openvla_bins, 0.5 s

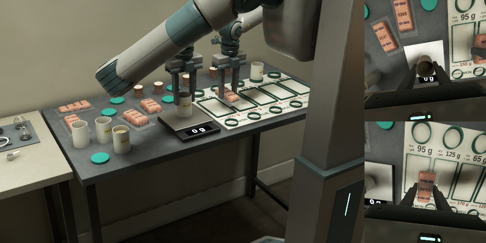R 180 -110 1676, 1 88 47, 87 -23 43, 50. L 7 -80 1557, 1 88 47, 88 -23 42, 54. Base. Camera 761, -1 -88 -47

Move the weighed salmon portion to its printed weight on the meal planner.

203 106 172 128 128 128 60 128 131 130 127 128 127 159 128 128 128
